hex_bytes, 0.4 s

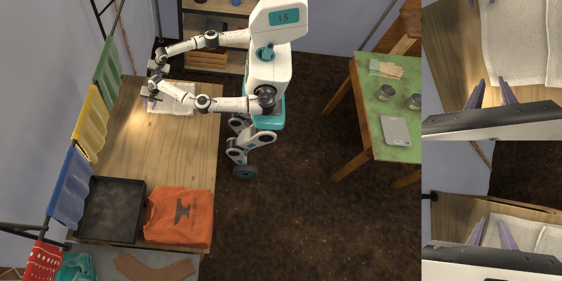R -281 1472 1175, -27 96 1, 96 27 -6, 36. L -299 1470 975, -27 96 2, 96 27 -7, 39. Base. Camera 2304, 5 89 45, 100 -6 0

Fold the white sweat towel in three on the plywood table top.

8037F8834800800800B807FA7F983180B7F7802B25800800800
